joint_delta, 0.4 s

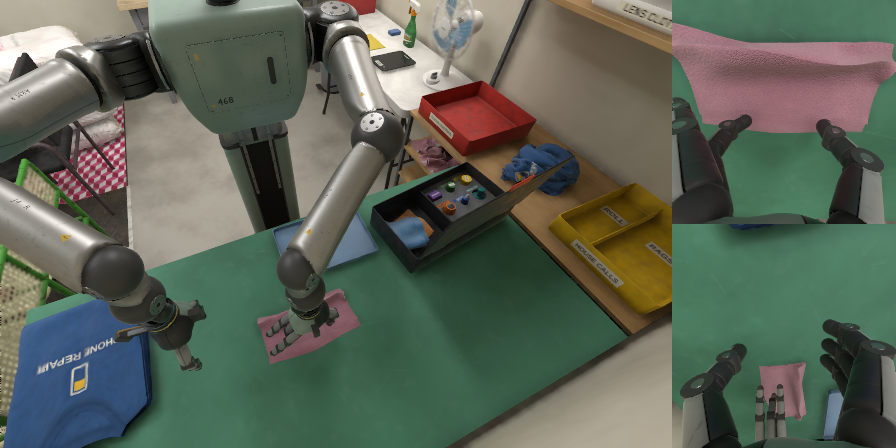R joints 101 43 -118 97 -69 5 -37, 539 -275 128, 0 0 -100, -100 0 0, 88, tips 0 -54 145, 23 51 147, 0 52 147, -23 52 147. L joints 84 -2 -112 58 -68 6 63, 582 -19 45, -1 -1 -100, -2 100 -1, 75, tips 0 48 145, 23 -101 130, 0 -45 147, -23 -103 129. Torso joints 767. Base. Camera 828 -50 820, -55 21 -81, 36 93 0

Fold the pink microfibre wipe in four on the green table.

R499500500500500500500500t500500500i500500500m500500500r500500500 L478497494491518484502501t500500500i500498498m500499500r500501500 B500500500
